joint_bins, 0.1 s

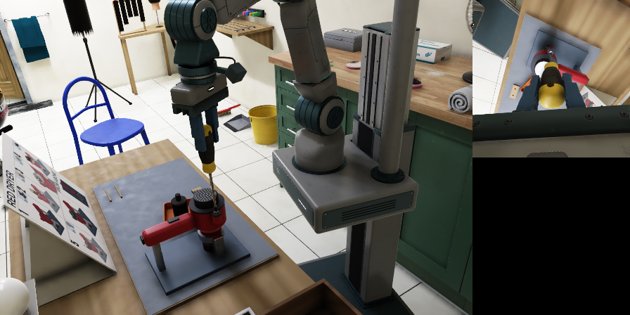R joints -21 12 19 89 -5 79 88, 429 279 326, 1 -1 -100, 73 68 0, 31. Torso joints 481. Base. Camera 514 949 647, -18 -86 -48, -96 25 -9

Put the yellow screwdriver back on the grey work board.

128 128 128 128 128 128 128 50 128 128 128 128
